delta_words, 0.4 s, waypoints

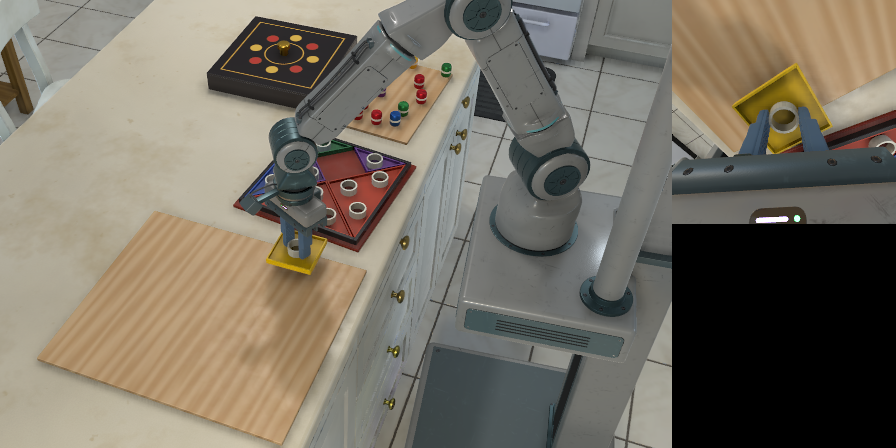R -70 1036 1021, -1 100 -1, -68 0 74, 32. Base. Camera 1096, 0 69 72, 100 0 0

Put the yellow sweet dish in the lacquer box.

R right 42 up 13 away 148 ccw 20 close 10 B500500500
